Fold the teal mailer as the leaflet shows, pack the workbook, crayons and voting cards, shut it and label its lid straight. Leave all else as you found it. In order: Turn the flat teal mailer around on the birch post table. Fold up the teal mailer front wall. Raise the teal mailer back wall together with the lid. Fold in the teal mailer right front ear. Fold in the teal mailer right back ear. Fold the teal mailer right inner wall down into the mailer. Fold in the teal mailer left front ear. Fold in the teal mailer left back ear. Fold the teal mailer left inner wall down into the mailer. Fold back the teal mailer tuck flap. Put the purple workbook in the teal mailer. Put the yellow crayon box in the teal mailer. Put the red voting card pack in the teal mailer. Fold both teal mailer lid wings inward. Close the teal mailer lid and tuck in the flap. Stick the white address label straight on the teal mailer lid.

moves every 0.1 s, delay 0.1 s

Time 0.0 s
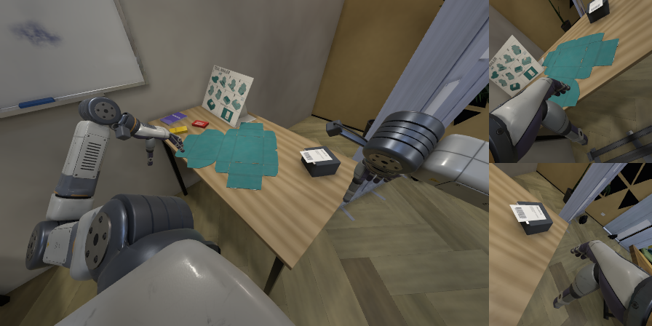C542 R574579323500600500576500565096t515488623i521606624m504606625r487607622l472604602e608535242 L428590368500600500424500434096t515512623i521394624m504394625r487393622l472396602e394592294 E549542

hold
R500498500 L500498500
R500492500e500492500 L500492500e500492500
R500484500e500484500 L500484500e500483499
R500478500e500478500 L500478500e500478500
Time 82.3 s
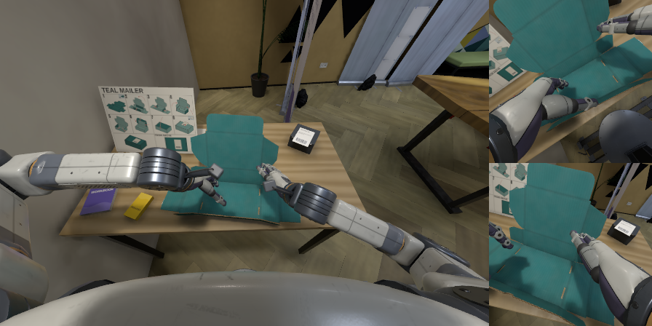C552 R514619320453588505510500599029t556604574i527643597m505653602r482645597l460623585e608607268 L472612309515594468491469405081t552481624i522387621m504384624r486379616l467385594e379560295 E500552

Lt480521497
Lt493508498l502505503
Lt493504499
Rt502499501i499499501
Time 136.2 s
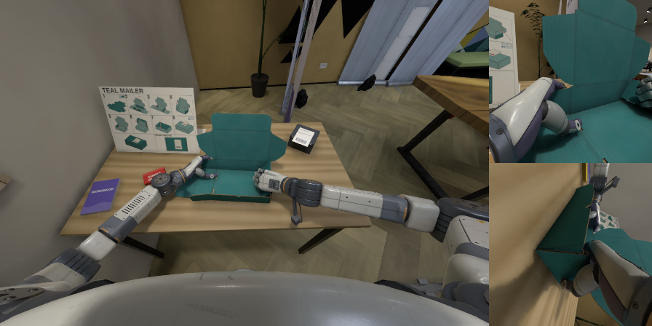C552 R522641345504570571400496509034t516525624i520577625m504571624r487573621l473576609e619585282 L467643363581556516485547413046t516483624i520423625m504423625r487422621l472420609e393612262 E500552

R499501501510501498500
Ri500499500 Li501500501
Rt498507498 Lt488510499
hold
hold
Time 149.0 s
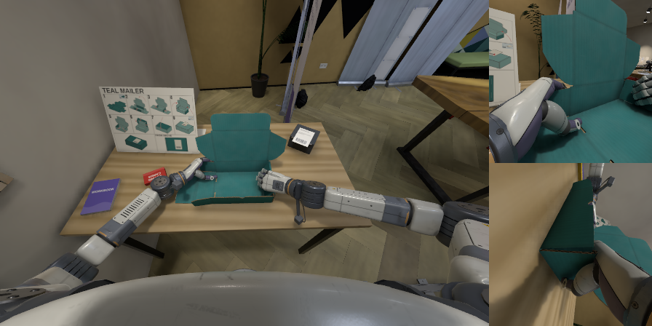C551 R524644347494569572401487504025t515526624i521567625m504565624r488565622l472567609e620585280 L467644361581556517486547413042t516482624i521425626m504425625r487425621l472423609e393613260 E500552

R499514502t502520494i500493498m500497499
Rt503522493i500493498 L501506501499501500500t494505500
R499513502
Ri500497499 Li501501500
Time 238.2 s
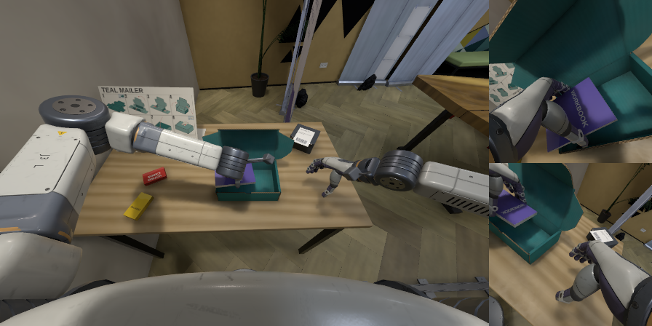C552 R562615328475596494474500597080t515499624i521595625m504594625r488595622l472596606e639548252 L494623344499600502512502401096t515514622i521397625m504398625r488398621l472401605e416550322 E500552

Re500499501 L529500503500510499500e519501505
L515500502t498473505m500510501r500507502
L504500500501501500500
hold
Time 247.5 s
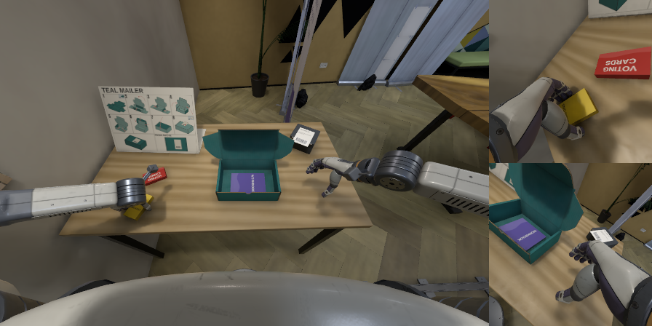C552 R562616328474596494474499597080t515499624i521595625m504594625r488595622l472596606e639548252 L395646321498600501595502468072t515498624i521411626m504412625r487411622l473410609e363555272 E500552

Lt500494501m500505500r500505500l500507501
Lt501493501i500504500m500505500r500505500l500506500
Li500504500m500505500r500505500l500504500
Lt501495500i500504500m500505500r500505500l500504500
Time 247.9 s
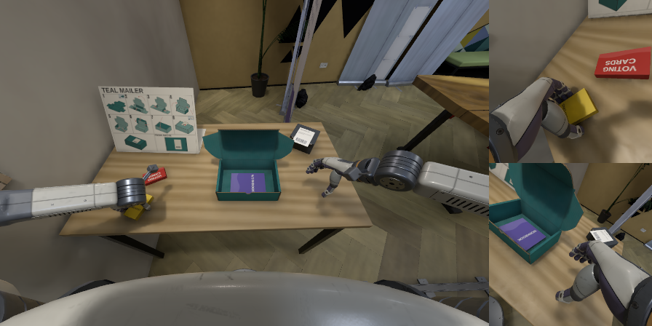C552 R562616328474596494474499597080t515499624i521595625m504594625r488595622l472596606e639548252 L395646322498600501595502468065t515496624i521415626m504418625r488417622l473417609e363555272 E500552

Li500504500m500505500r500505500l500505500
Lt500495500i500504500m500505500r500505500
Lt500494500i500505500m500505500r500505500l500504500
Li500505500m500505500r500505500l500505500
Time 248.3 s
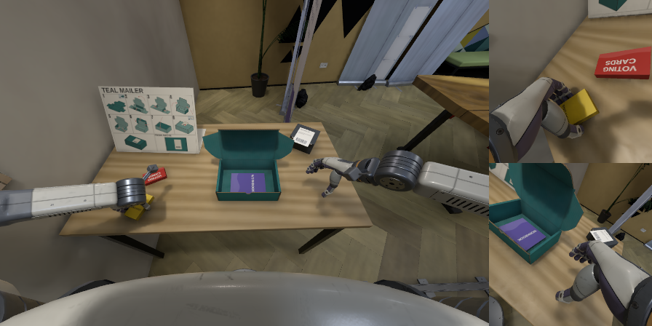C552 R562616328474596494474499597080t515499624i521595625m504594625r488595622l472596606e639548252 L395646321498600501595502468058t515495624i521420626m504424626r488423622l473423609e364555272 E500552

Lt500494500i500505500m500506500r500505500l500505500
Lt500498500i500506500m500501500r500505500l500505500
Li500506499r500501500l500505500
Li500506499l500505500
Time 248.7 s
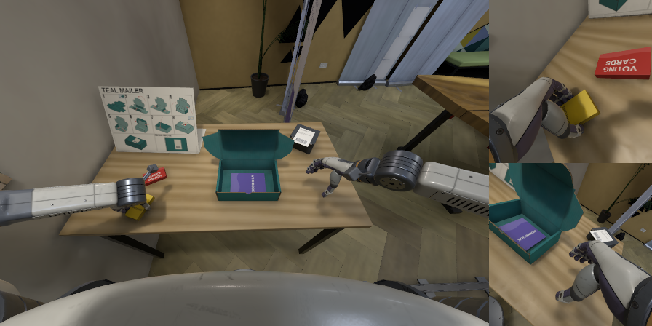C552 R562615328474596494474499597080t515499624i521595625m504594625r488595622l472596606e639548252 L395646322498600501595502468053t515495624i521427626m504427626r487428622l472429609e364555272 E500552

Lt500494500i500502499m500502499r500501500l500502500
Lt501489500i500503499m500503499
Lt501485500i500505499m500504499r500502499
Li500506499r500502499
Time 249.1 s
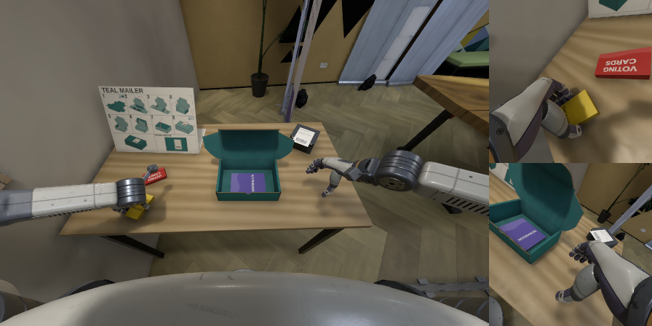C552 R562615328474596494474499597080t515499624i521595625m504594625r488595622l472596606e639548252 L395646321498600501595502468052t515494624i521428625m504428625r487428622l472432609e363555272 E500552

Lt501485499i500507499m500504499
Lr500501500
hold
L499502500
hold
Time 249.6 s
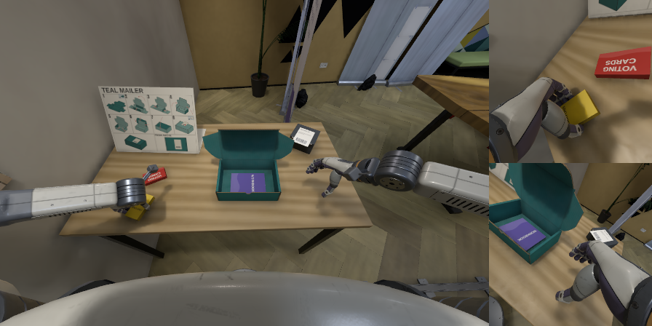C552 R562615328474596494474499597080t515499624i521595625m504594625r488595622l472596606e639548252 L395646321498600501595502468051t515494624i521428625m504428625r487428622l472432609e363555272 E500552

L499499500
L499494500
L499485500
L500474500500500501500
L502462500e496487490
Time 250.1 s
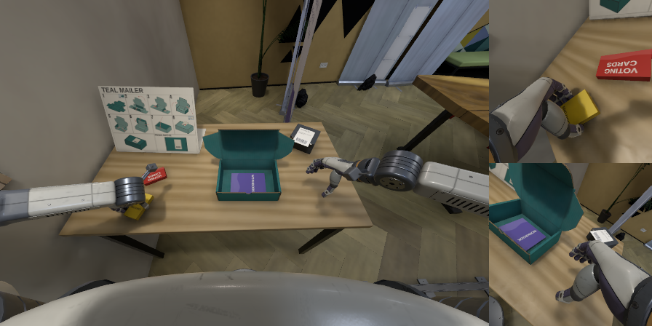C552 R562615328475596494474500597080t515499624i521595625m504594625r488595622l472596606e640548252 L395644321498600500595502468051t515493624i521428625m504428625r487428622l472432609e363554270 E500552

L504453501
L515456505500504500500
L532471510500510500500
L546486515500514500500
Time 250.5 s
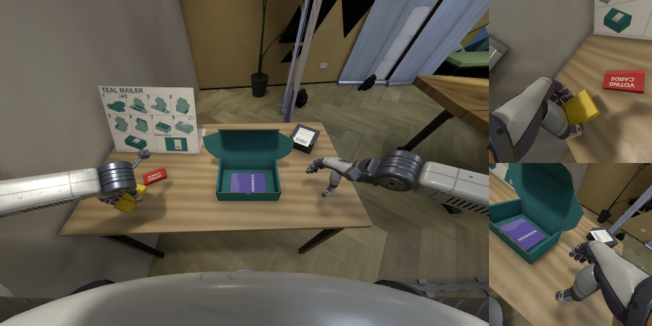C552 R562615328474596494474499597080t515499624i521595625m504594625r488595622l472596606e639548252 L398626322497600501594503466051t515493624i521428625m504428625r487428622l472432609e361549266 E500552

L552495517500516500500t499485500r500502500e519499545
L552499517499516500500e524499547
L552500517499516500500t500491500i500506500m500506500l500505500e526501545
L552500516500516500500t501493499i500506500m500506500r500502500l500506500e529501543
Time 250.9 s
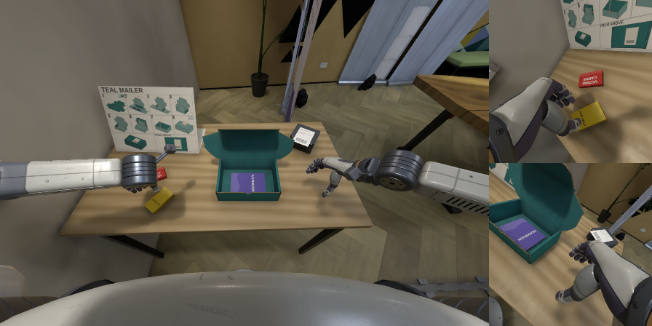C552 R562615328475596494474500597080t515499624i521595625m504594625r488595622l472596606e639548252 L419622329497600501584503446032t515480624i521434624m504431624r487430622l472432609e369549283 E500552

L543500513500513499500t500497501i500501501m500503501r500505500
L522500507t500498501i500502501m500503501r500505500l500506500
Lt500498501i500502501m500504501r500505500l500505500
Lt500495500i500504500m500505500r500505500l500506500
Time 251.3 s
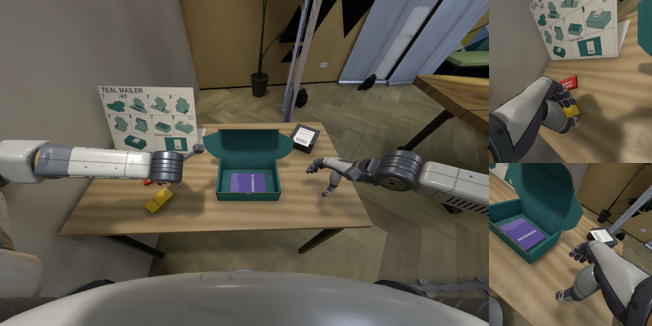C552 R562615328474596494474500597080t515499624i521595625m504594625r488595622l472596606e639548252 L435622334497600501573503432023t515475624i521438625m504436625r487434622l472438609e378549297 E500552

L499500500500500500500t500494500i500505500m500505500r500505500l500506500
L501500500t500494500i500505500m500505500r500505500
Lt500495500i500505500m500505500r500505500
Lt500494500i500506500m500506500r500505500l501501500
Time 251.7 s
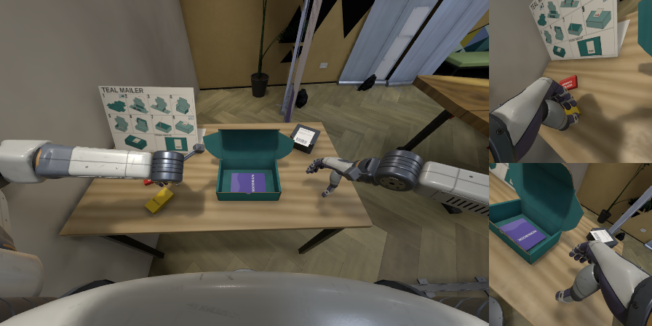C552 R562615328475596494474499597080t515499624i521595625m504594625r488595622l472596606e639548252 L436622334498600501573503432011t515469625i521443626m504443626r487440622l472446609e379549297 E500552

Lt500494500i500505500m500505500r500505500
L497500499t500505500i500494500m500490500r500492500l500490500
L489499497500498500500t500519500i500479500m500476500r500479500l500478500
L479500494500496500500t500530500i500465500m500469501r500473500l501474501
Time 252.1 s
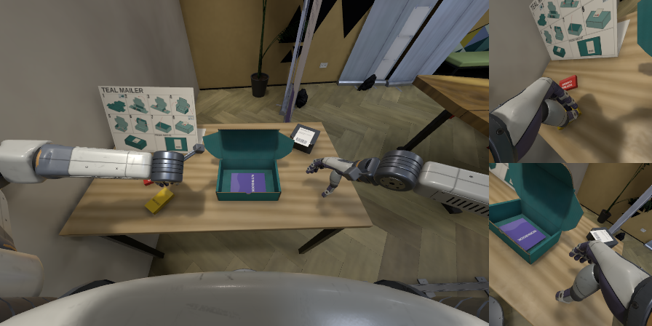C552 R562615328474596494474500597080t515499624i521595625m504594625r488595622l472596606e639548252 L435622333498600501574503432008t515467625i521445626m504442626r487440622l472441610e377549296 E500552

L470503490500494500500t500529500i500469500m500472500r500471500l500473499
L465508487500493500500i500479499m500482499l500480497
L466516488501492500500m500490499l500488497
L471522491501492500500l500494498e488504480
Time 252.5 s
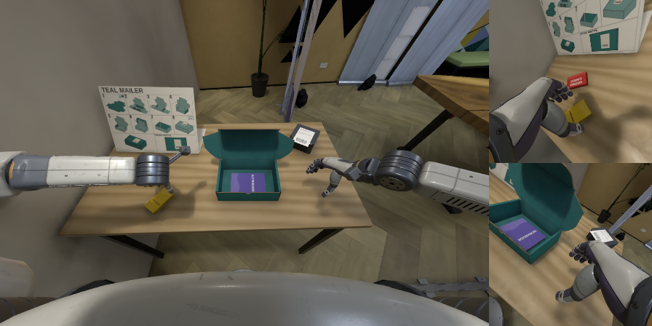C552 R562615328474596494474499597080t515499624i521595625m504594625r488595622l472596606e639548252 L424623330498600501579503438071t515497625i521411626m504411626r487409622l472411609e371550287 E500552

L480522494500494500500
L489518497500496500500
L495510498
L499503499500499500500
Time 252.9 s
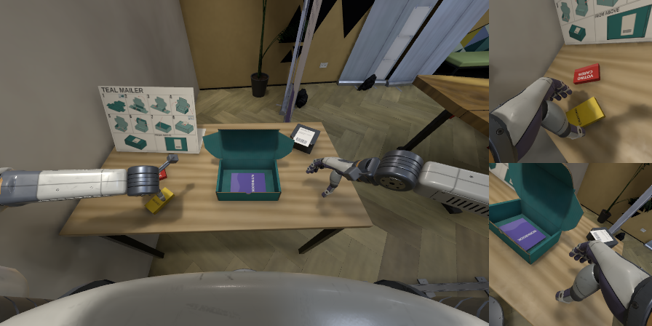C552 R562615328474596494474500597080t515499624i521595625m504594625r488595622l472596606e639548252 L414633327498600501584503446077t515499625i521407625m504407626r487407622l472405607e368552281 E500552

L500500500
hold
hold
hold
hold
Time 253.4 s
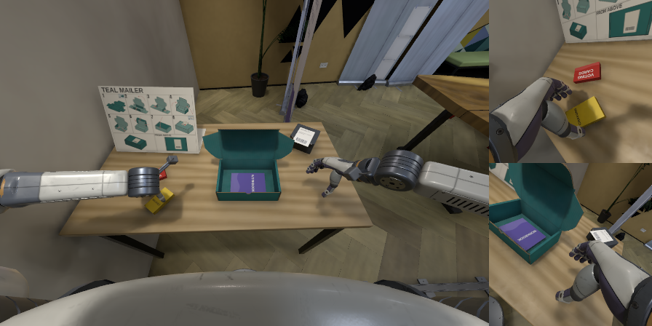C552 R562615328474596494474499597080t515499624i521595625m504594625r488595622l472596606e639548252 L414633327498600501584503446077t515499625i521407625m504407626r487407622l472405607e368552281 E500552

hold
L500505500500501500500
L500511500500502500500
L500516500500502500500
L499519500500502500500
L499521500500502500500
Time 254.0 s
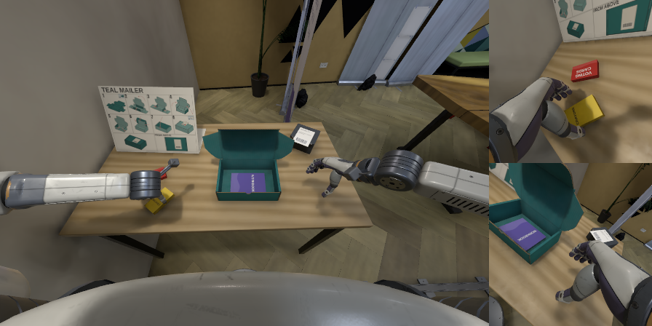C552 R562615328474596494474499597080t515499624i521595625m504594625r488595622l472596606e639548252 L414637327498600501583503445077t515499625i521407625m504407626r487407622l472405607e368554281 E500552

L500520499
L500516500e503505505
L500511500e503502505
L500505500
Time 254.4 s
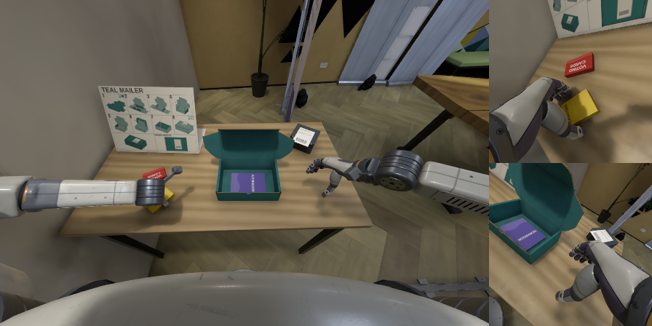C552 R562615328475596494474500597080t515499624i521595625m504594625r488595622l472596606e639548252 L414646327498600501582503443077t515499625i521407625m504407626r487407622l472405607e370557284 E500552

L500502499
hold
hold
Lt500497500i500505500m500505500r500504500l500502501
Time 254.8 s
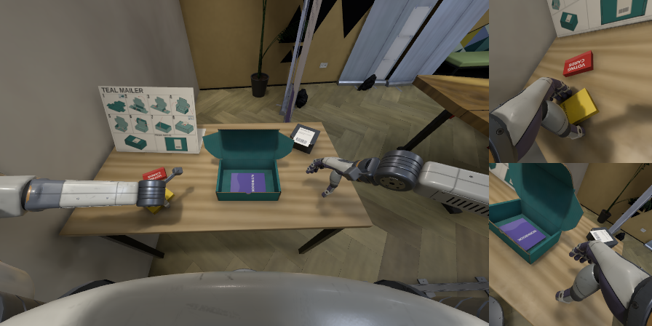C552 R562615328474596494474499597080t515499624i521595625m504594625r488595622l472596606e639548252 L414646327498600501582502443077t515499625i521407625m504407626r487407622l472405607e370557284 E500552

hold
Li500505500m500505500r500504500l500503501
Lt500496500i500505500m500505500r500504500l500504501
Li500505500m500505500r500504500l500504501
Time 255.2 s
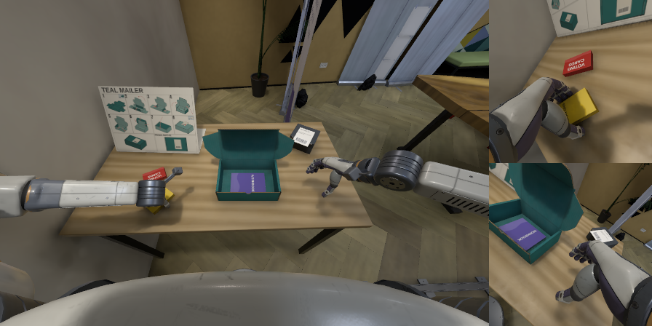C552 R562615328474596494474499597080t515499624i521595625m504594625r488595622l472596606e639548252 L414646327498600501582502443070t515498625i521414625m504413626r487412622l472409609e370557284 E500552

Lt500496500i500505500m500505500r500504500l500507501
Lt500495500i500505500m500505500r500504500l500506500
Li500505500m500505500r500505500l500505500
Lt500494500i500505500m500505500r500505500l500504500
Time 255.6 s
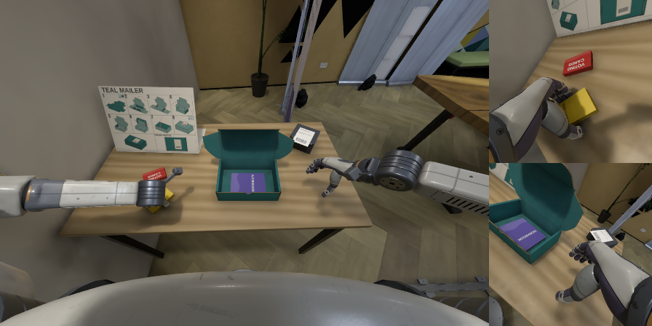C552 R562615328474596494474499597080t515499624i521595625m504594625r488595622l472596606e639548252 L414646327498600501582502443063t515497624i521420625m504420626r487417622l472417609e370557284 E500552

Lt500494500i500505500m500505500r500505500l500505500
Lt500494500i500505500m500506500r500505500l500505500
Lt500493500i500505500m500506500r500505500l500505500
Lt500493500i500505500m500506500r500506500l500505500
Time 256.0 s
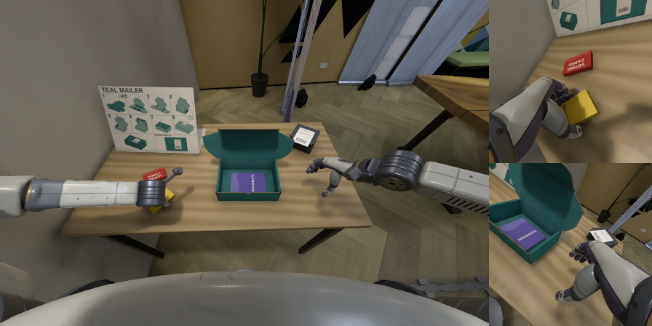C552 R562615328474596494474499597080t515499624i521595625m504594625r488595622l472596606e639548252 L414646327498600501582502443054t515495624i521426625m504426626r487423622l472423609e370557284 E500552

Lt500498501i500505500m500501500r500506500l500505500
Lt500495500i500502499m500501499r500507500l500506500
Lt500490500i500503499m500502499
Lt500485500i500505499m500503499r500502499
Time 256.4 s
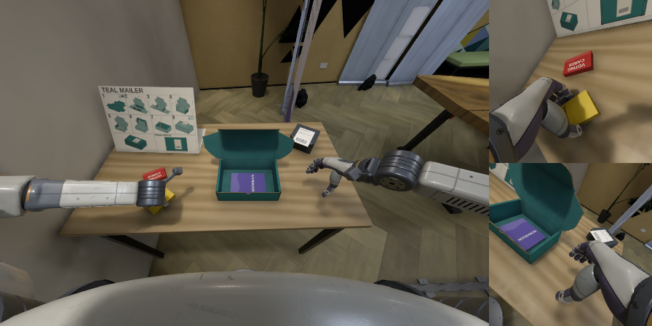C552 R562615328474596494474499597080t515499624i521595625m504594625r488595622l472596606e639548252 L414646327498600501582502443052t515495624i521428625m504427625r487428622l472429609e370557284 E500552

Lr500503499
Lt500485499m500503499
Lt500485499i500506499r501502499
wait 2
L499496501r500502500
L499490501
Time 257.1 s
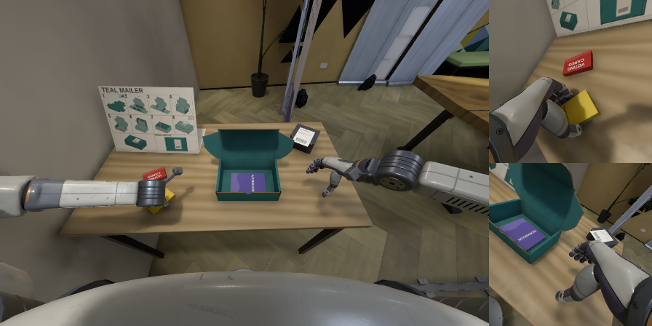C552 R562615328474596494474499597080t515499624i521595625m504594625r488595622l472596606e639548252 L414646327498600501582502443051t515493624i521428625m504428625r488428622l472430609e370557284 E500552

L500480500
L500470499
L501459500e493483490
L505455502500501500500e494480493
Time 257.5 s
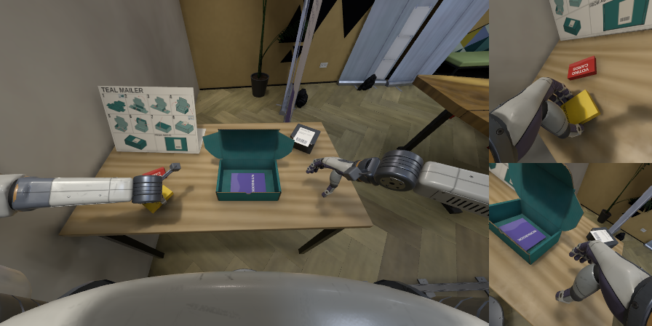C552 R562615328474596494474500597080t515499624i521595625m504594625r488595622l472596606e639548252 L414638327498600502582503443051t515493624i521428625m504427625r487428622l472430609e368555281 E500552

L520463507500506500500
L535476511500510500500
L545488515500512500500
L548495516500513500500
